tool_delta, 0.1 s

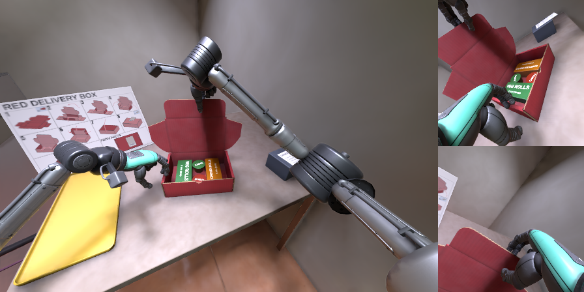R -58 172 488, -3 93 37, -5 -37 93, 30, tips 15 24 124, 23 69 126, 6 69 125, -10 40 66, -21 39 60. L -194 370 332, 9 99 14, -56 17 -81, 44, tips 15 -17 124, 24 -77 125, 6 -75 124, -10 -40 66, -22 -39 60. Base. Head -10 26. Camera 1272, 2 58 82, 100 -3 0

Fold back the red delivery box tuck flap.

R500501501500500500493t500504500i500495500m500495500r500500500l500500500 L500503512497501500503t500500500i500501500m500495504r500500500l500500500 B500500500 E501501
